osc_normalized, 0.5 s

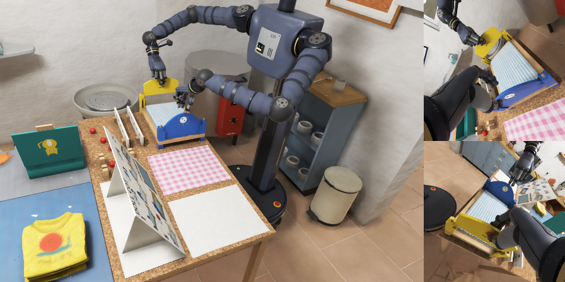R 453 -366 181, -4 5 -100, 15 99 5, 2, tips 16 36 124, 25 54 125, 6 53 125, -10 38 59, -21 38 54. L 505 -60 196, 24 -6 -97, 14 99 -3, 36, tips 15 -21 124, 23 -72 126, 6 -72 125, -10 -40 66, -22 -39 60. Base. Camera 1133 907 859, -52 -62 -58, -81 58 11

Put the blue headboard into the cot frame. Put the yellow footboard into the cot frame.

[-0.001, -0.002, -0.082, 0.000, 0.000, 0.000, 1.00, 0.000, 0.000, 0.000, 0.000, 0.000, 0.000, 0.000, 0.000, 0.000, 0.000, 0.000, 0.000, 0.000, 0.000, 0.000, 0.000, 0.000, 0.000, 0.000, 0.000, 0.000, 0.25, 0.000, 0.000, 0.000, 0.000, 0.000, 0.000, 0.000, 0.000, 0.000, 0.000, 0.000, 0.000, 0.000, 0.000, 0.000, 0.000, 0.000, 0.000]
